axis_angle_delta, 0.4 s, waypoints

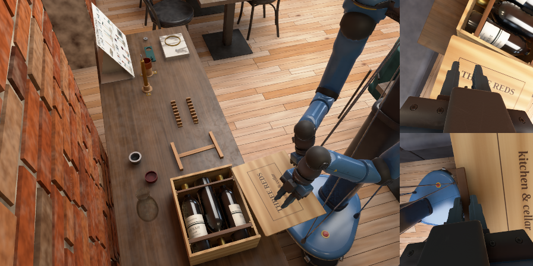R 351 -7 134, 7 39 -92, 98 -19 0, 15. L 547 57 241, 40 0 -92, 0 -100 0, 25. Base. Camera 1047 325 1264, -32 -52 -79, -85 52 0

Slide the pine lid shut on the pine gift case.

right position: 0.2 -0.7 -0.5; rotation: -0.16 -0.98 -0.10 0.6; gripper: 0.0
left position: 0.0 0.0 0.0
base: 0.0 0.0 0.0
